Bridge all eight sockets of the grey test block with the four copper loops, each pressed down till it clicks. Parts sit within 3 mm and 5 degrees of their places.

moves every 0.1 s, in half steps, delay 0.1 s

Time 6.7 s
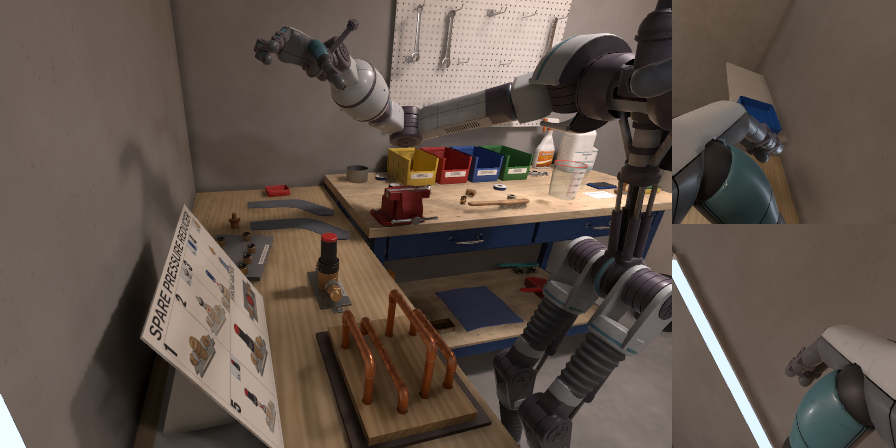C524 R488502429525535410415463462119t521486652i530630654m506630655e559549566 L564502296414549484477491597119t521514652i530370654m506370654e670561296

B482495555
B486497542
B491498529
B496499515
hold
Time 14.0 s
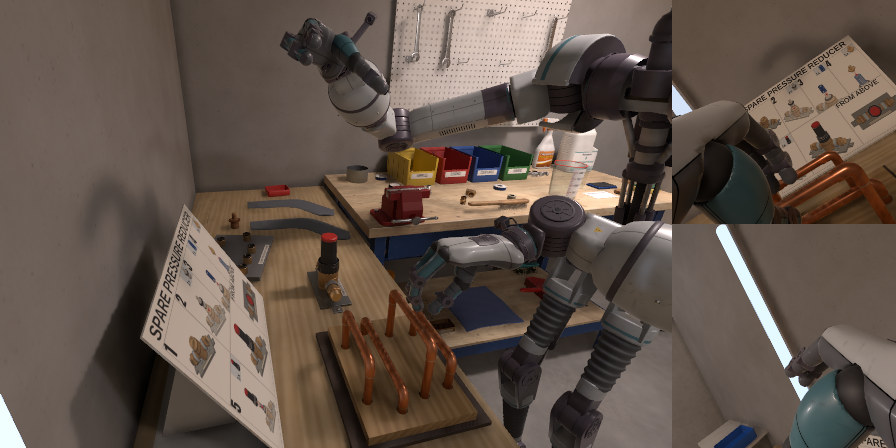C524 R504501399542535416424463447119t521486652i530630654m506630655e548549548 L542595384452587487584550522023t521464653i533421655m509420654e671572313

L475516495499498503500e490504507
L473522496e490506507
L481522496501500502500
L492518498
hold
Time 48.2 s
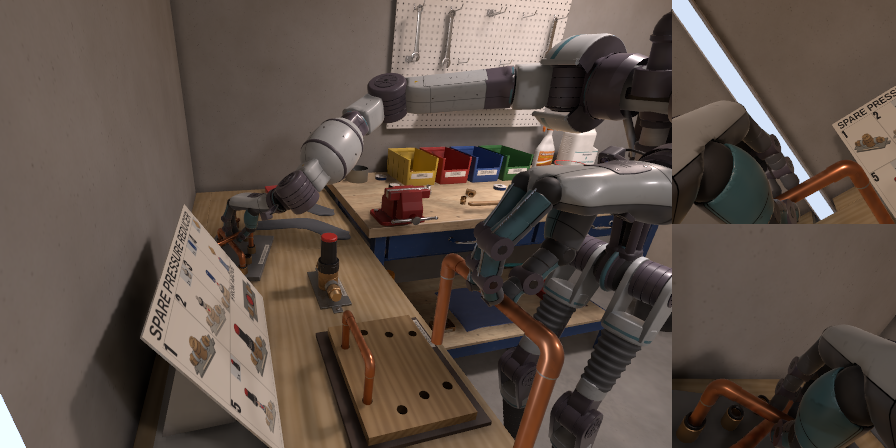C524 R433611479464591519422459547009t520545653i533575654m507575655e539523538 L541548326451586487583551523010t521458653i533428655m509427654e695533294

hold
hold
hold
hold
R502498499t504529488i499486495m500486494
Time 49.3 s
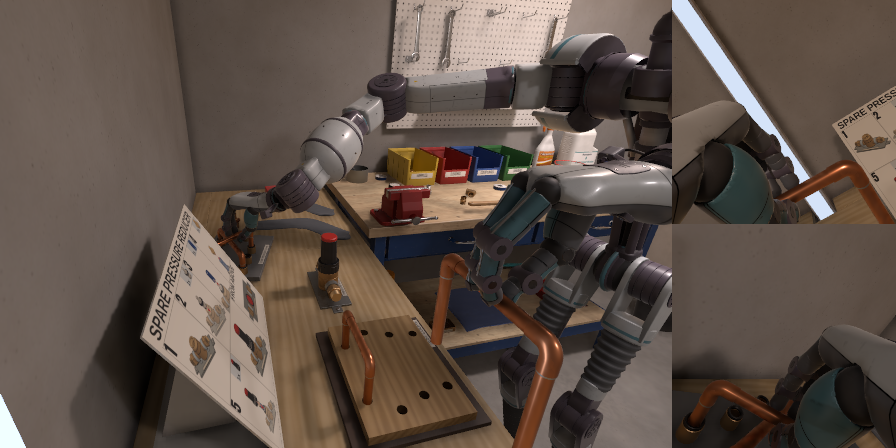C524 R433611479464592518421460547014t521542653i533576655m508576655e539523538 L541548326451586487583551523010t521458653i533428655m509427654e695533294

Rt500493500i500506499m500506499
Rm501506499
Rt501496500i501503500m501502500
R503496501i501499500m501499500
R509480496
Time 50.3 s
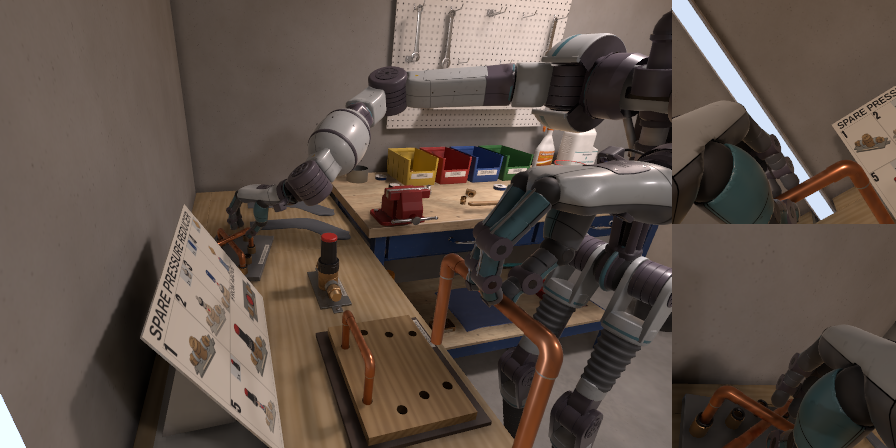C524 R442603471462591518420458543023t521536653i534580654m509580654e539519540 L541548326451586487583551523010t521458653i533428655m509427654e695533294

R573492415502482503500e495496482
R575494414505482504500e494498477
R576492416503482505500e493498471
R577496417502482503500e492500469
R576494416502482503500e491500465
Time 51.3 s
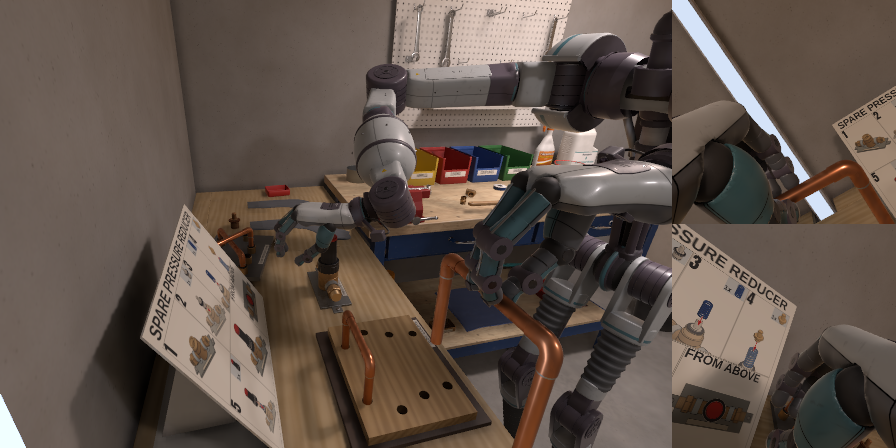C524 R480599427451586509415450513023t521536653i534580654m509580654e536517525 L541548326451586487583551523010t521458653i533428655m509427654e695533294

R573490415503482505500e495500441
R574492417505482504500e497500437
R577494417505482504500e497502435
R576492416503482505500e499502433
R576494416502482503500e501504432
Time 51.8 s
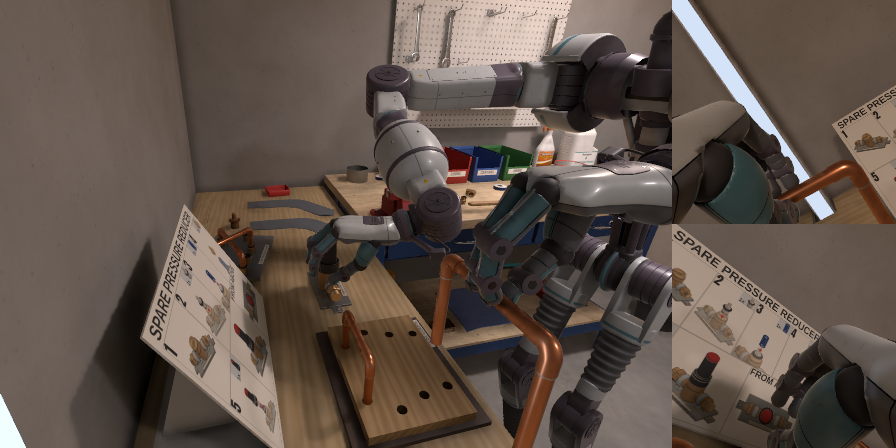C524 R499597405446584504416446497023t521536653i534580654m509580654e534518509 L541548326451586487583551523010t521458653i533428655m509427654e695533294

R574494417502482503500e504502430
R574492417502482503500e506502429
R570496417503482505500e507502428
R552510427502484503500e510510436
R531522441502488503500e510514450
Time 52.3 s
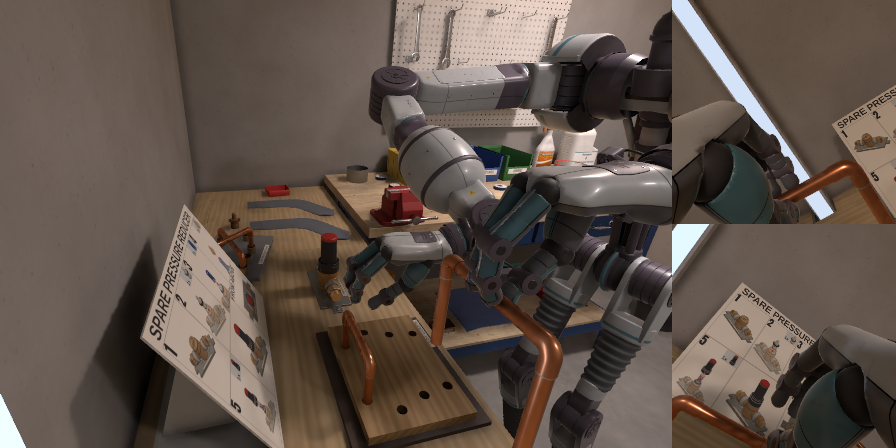C524 R518595384443582497420443483023t521536653i534580654m509580654e536519491 L541548326451586487583551523010t521458653i533428655m509427654e695533294

R506530465501492502500e507516471
R490532485
R486520497
hold
hold
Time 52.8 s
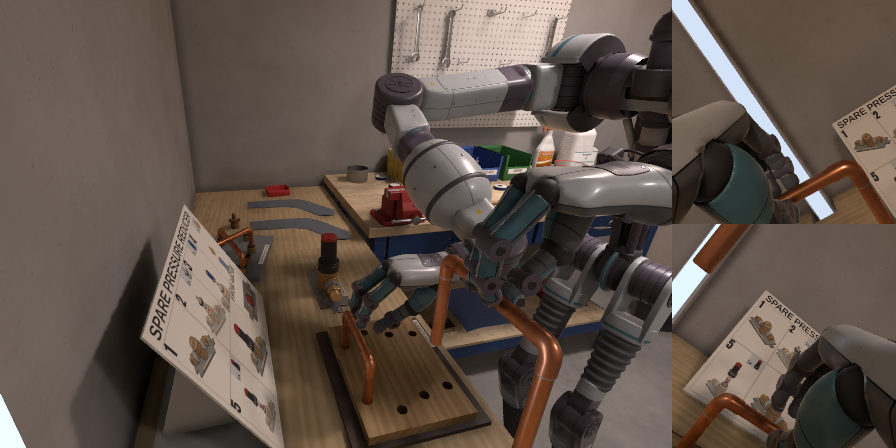C524 R518601377442581495421442479023t521536653i534580654m509580654e537523483 L540548326451586487583551523010t521458653i533428655m509427654e695533294

hold
R492512498
R481524496498502501500
R475532495
R479528494e503514491
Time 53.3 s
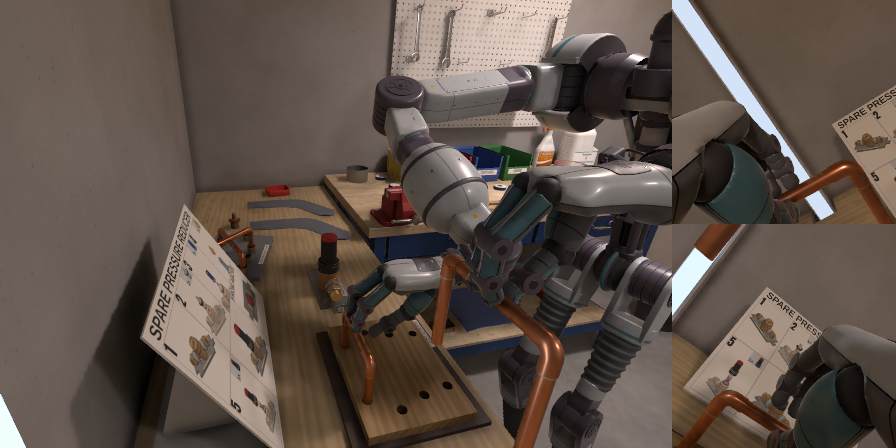C524 R516605376442581495421442480023t521536653i534580654m509580654e537524483 L541548326451586487583551523010t521458653i533428655m509427654e695533294

R486516497
hold
hold
Rm500499500
Rt500504500i500497500m500496500
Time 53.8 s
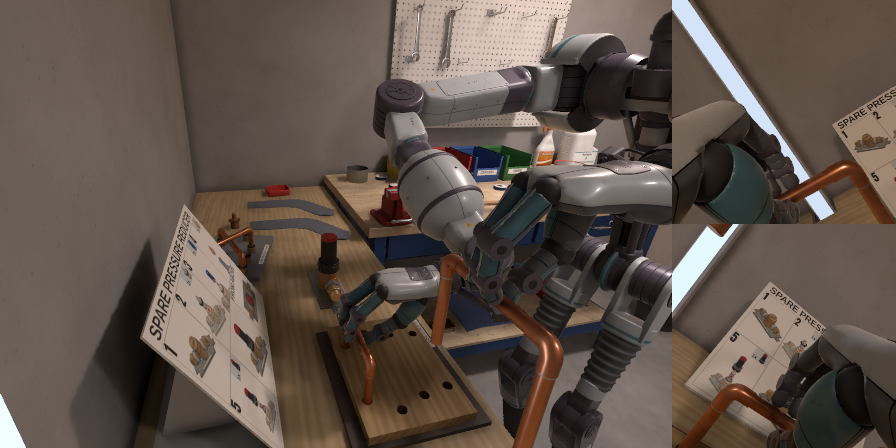C524 R514608376442581495421442480023t521536653i534580654m509580654e538526482 L541548326451586487583551523010t521458653i533428655m509427654e695533294

R500500500
Rm500496500
Rt500503500i500497500m500496500 Lt502479493i499511496m499508496
Rt500503500m500496500
Rt500499500i500497500m500501500
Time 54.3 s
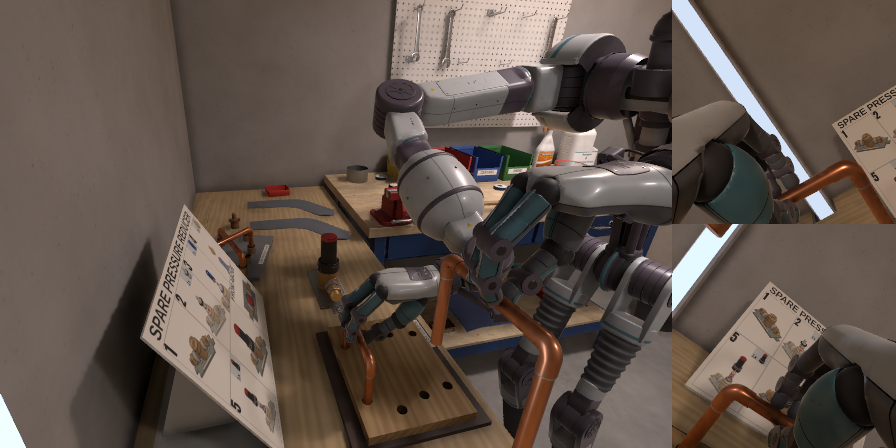C524 R514608376442581495421442480015t522540653i534576654m509575655e538526482 L541548326451586487583551523010t521458653i534428655m509427654e695533294

Ri500497501
Ri500497501
Rt500503500i500500499m500498500
Rt501511497i499497498m500494498
Rt502519494i499494497m500491496
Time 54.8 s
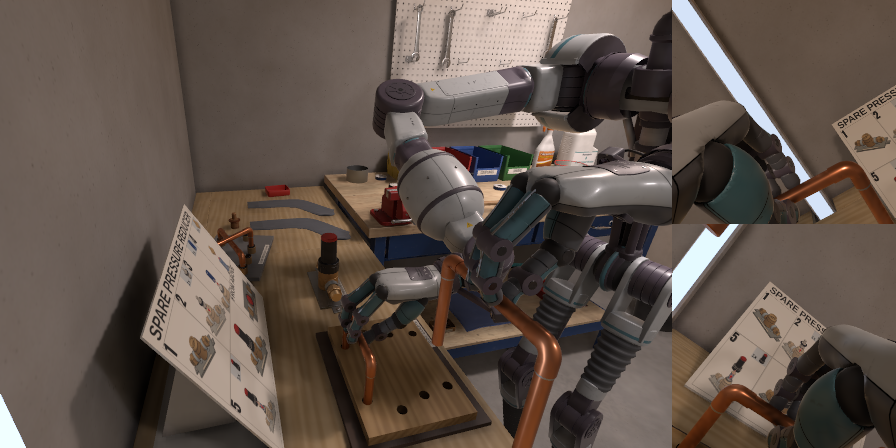C524 R514608376442581495421442480014t521540653i534574654m509575654e538526482 L541548326451586487583551523010t521458653i534429655m508427654e695533294

Rt502520493i498491497m499491496
Rm499491496
Rt501518494
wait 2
Rt501509497i500496498m500496498
Rt501500500i501500500m500500501
Rt500499500i500501500m500501500
Lt504479493m500508497
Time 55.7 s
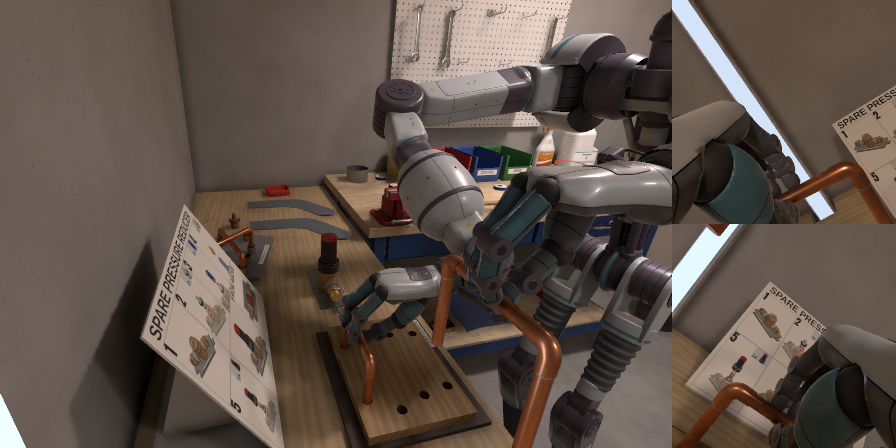C524 R514608376442581495421442480012t522542653i533574654m509574654e538526482 L541548326451586487583551523010t521458653i534429655m508427654e695533294

Rt500500499i499501500m500501499
hold
hold
Rt500501500
R503498501
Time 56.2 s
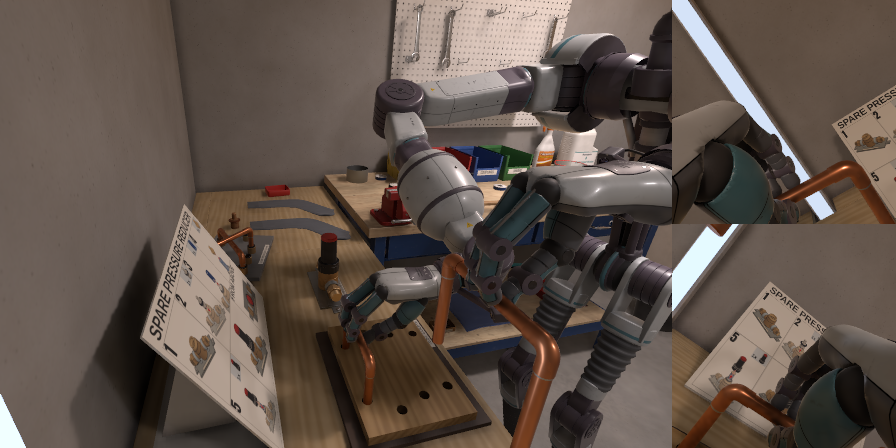C524 R514608376442581495421442480015t522540652i533575654m509576654e538526482 L541548326451586487583551523010t521458653i534429655m509427654e695533294

R503496501
R503496501t500497501i501499501m500498501
Ri501497501m500497501
Rm500496501
R500500500i500494500m501500500
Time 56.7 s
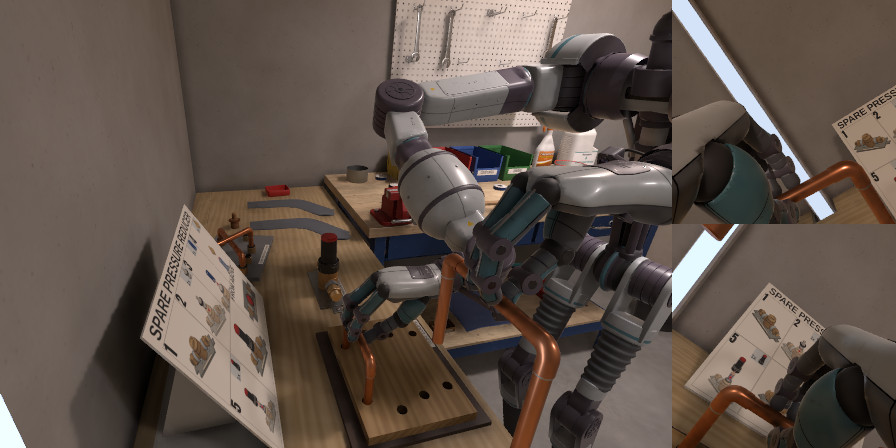C524 R514607376442581495421442480016t522538653i534574655m509574655e538526482 L541548326451586487583551523010t521458653i534429655m509427654e695533294

Ri500494500m500501500
Rt500501500i500498499m500499499
Rt501509498i499496498m499495498
Rt501517496i498493497m499491497
Rt502522493i498490496m499490496
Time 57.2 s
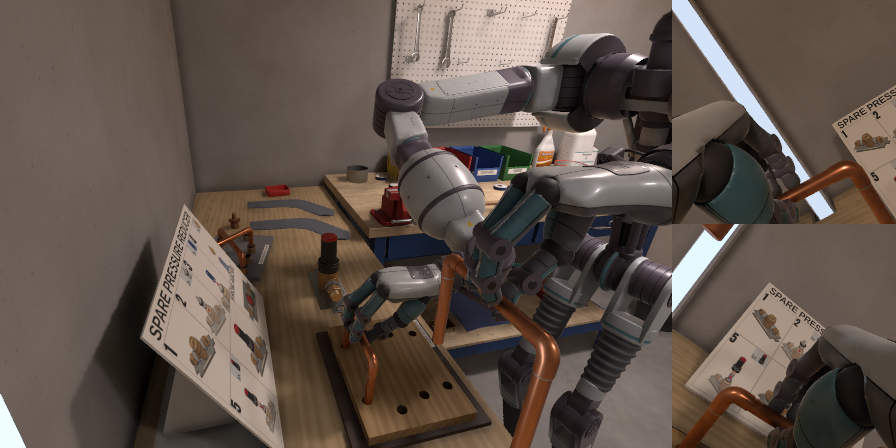C524 R514607376442581495421442480012t522539653i534571655m509572654e538526482 L541548326451586487583551523010t521458653i534429655m509427654e695533294

hold
Ri498489496m500490496
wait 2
R500484500
R500468500
R503452501e496470505
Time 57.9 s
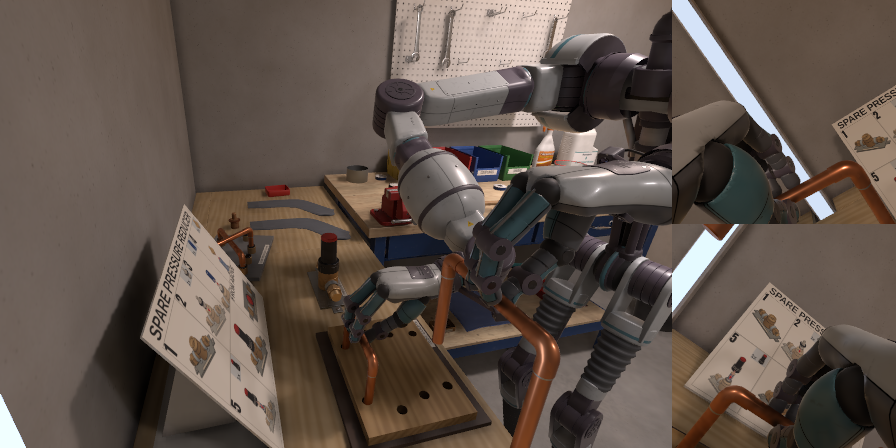C524 R514606376442581495421442480010t522540653i533570655m510571654e538526482 L541548326451586487583551523010t521458653i534429655m509427654e695533294

R507450503e496466505
R507450500e496470505
R506460501e498478504
R504476499
hold
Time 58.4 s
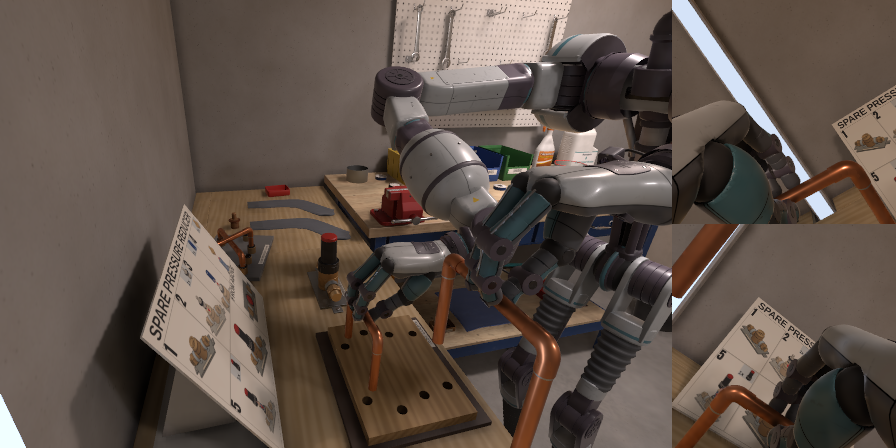C524 R515595376442581495421442480010t522540653i533570655m510571654e537518484 L541548326451586487583551523010t521458653i534429655m509427654e695533294

hold
hold
R499478506
R496458515500498500500
R474450541500492500500e489456563
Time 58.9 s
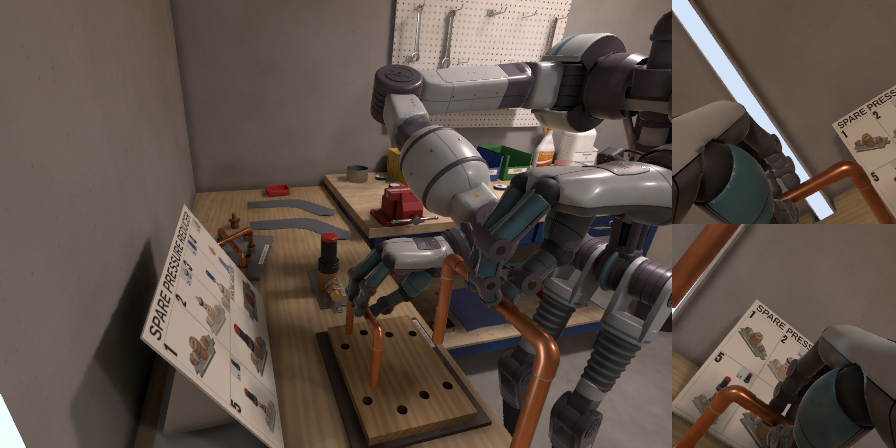C524 R515593376442581495421442480010t522540653i533570655m510571654e536517485 L541548326451586487583551523010t521458653i534429655m509427654e695533294

R451458567500486500500e487450600
R433462583500482500500e489448625
R431464587502480499500e498454634
R431464587502480499500e506458635
R431462587500480500500e513462635
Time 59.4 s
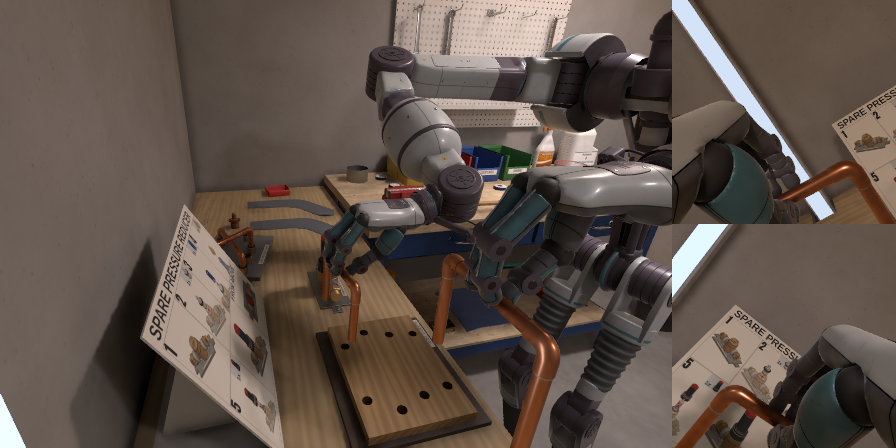C524 R503582392442581488424442470010t522540653i533570655m510571654e534506509 L541548327451586487583551523010t521458653i534429655m509427654e695533294

R431470587500480500500e520470631 Lt505479494m499509496
R429478588500480500500e526478627
R427478589500480500500e533484622
R427486592499478498500i499490497m498490495e537492617
R427494592499478498500e539500606
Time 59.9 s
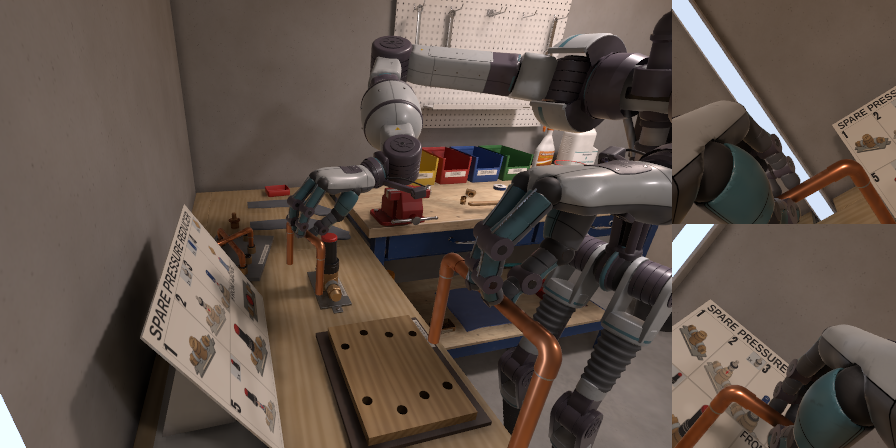C524 R485574413445581479431442456010t522540653i533570655m510571654e540498542 L541548326451586487583551523010t522458654i534428655m509428654e695533294

R426496590498478501500e540504596
R426496590498478501500e540510586
R428502591500478500500e538518575
R426502590500480500500e534524566
R424502589500480500500e531534554
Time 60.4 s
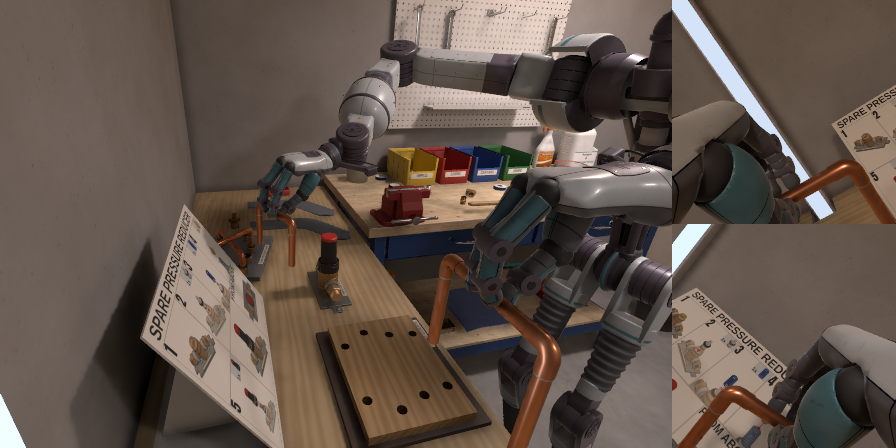C524 R467574436450581469441442444010t522540653i534570655m508571654e550500565 L541548326451586487583551523010t522458654i534428655m509428654e695533294

R427516589500480500500e527552547
R428512586498480501500e525568541
R438522577500482500500
R448518563500486500500
R454514554500488500500
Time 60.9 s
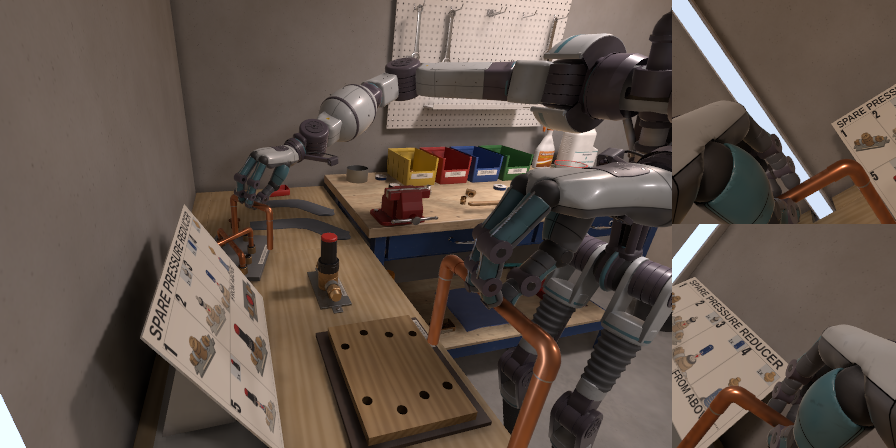C524 R449577457456581461452442434010t522540653i534570655m508570654e556513577 L541549326451586487583551523010t522458654i534428655m509428654e695534294

R450524562500486500500
R439532574498484501500
R432536581498482501500
R432538579498482501500
R446542563501486502500
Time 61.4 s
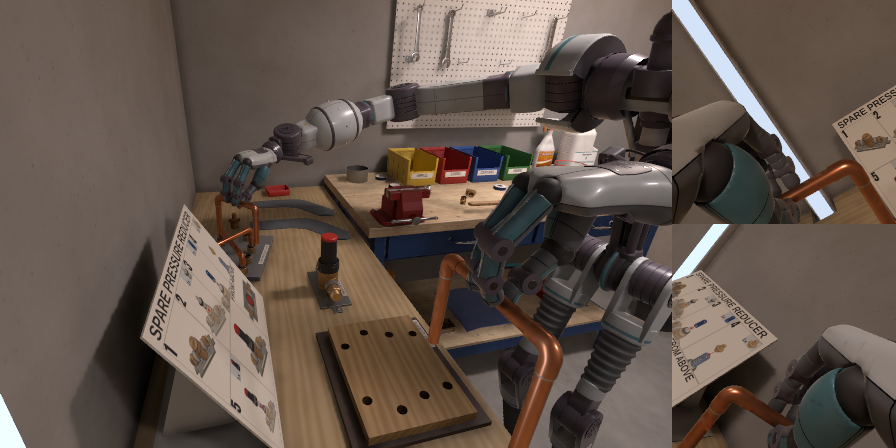C524 R435584474462581455462442428010t522540653i534570655m508570654e557531575 L541548326451586487583551523010t522458654i534428655m509428654e695533294

R466550542501490502500
R482546519
R493540507 Lt503479493m499508496
R500524500
R501510502
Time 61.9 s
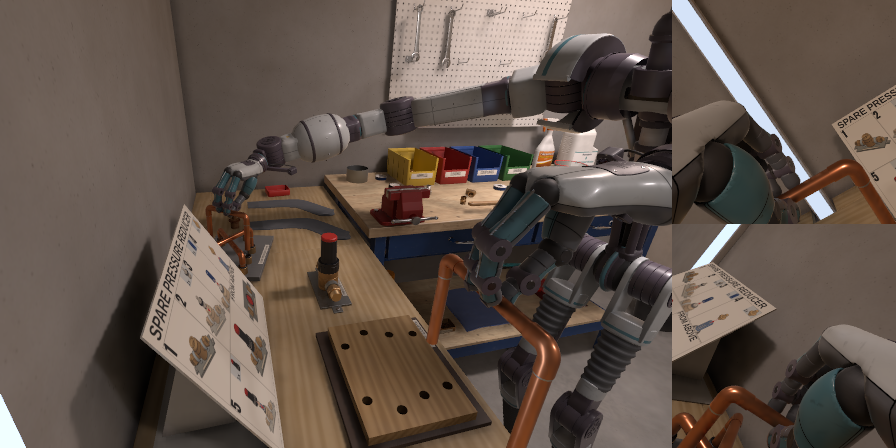C524 R426595484465581452468442425010t522540653i534570655m508570654e553540565 L541548326451586487583551523010t522458654i534428655m509428654e695533294

hold
hold
hold
R496498498502500496500
R492498498503502493500
R491500497503502493500
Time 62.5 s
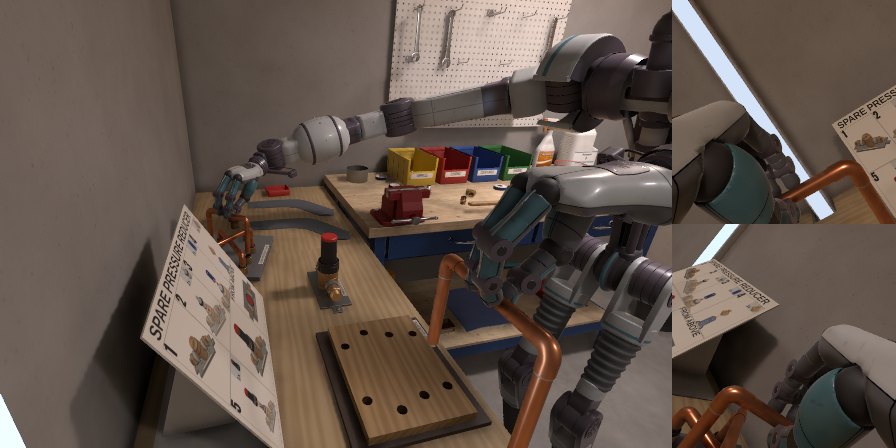C524 R426597484466581453467443425010t522540653i534570655m508570654e553540564 L541548326451586487583551523010t522458654i534429655m508428654e695533294

R496506498
R499510498
R501512502
R500510500
R500510500
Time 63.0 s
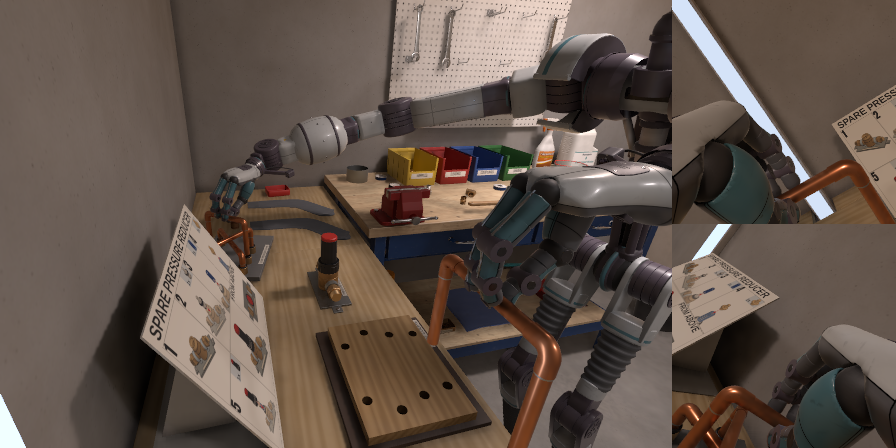C524 R425599484468583454465445424010t522540653i534570655m508570654e552540562 L541548326451586487583551523010t522458654i534429655m508428654e695533294

R500510500
R501510502
R501510502
R500508500
hold
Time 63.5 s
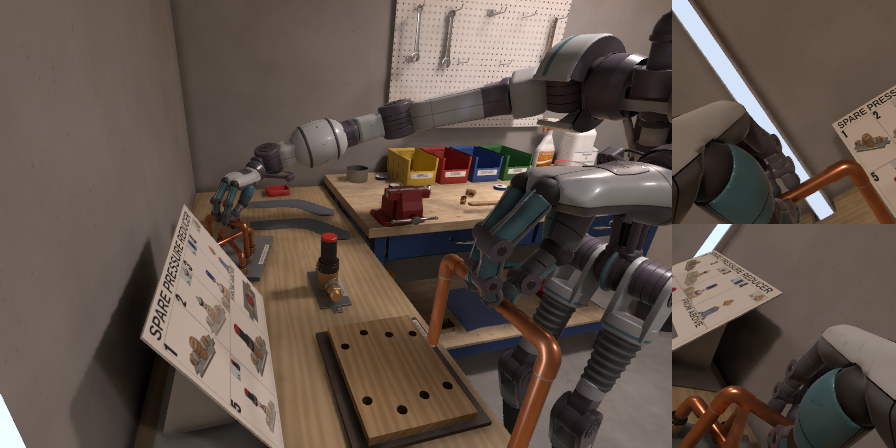C524 R425602484468583454465445424010t522540653i534570655m508570654e552542560 L541548326451586487583551523010t522458654i534429655m508428654e695533294

hold
hold
R503500501t502527491i497487495m500487494
R503504501t503536485i496482492m499483491
R501508502t504537485
R500510500t504538484i496481492m498482491
